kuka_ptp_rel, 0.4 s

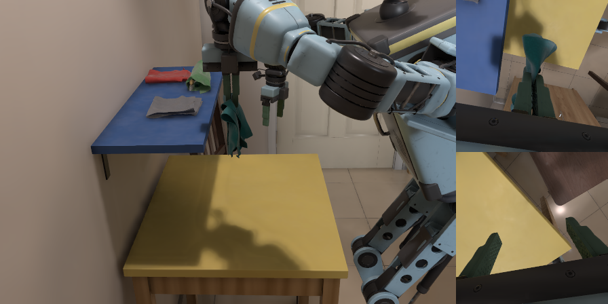R joints 111 61 -97 128 -101 82 -82, 399 -259 140, 6 0 -100, -50 -87 -3, 92. L joints 135 48 -85 92 107 -107 -42, 500 280 395, 1 -4 -100, -100 -1 -1, 4. Torso joints 429. Base. Camera 435 1187 715, 8 -90 -44, -100 -6 -5

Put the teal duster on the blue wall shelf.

R: PTP_REL {A1 0.11, A2 0.00, A3 0.07, A4 0.06, A5 0.08, A6 0.09, A7 0.05}
L: PTP_REL {A1 2.51, A2 -5.73, A3 -5.18, A4 -11.84, A5 -0.24, A6 1.46, A7 -7.03}
L: GRIP(3.9)
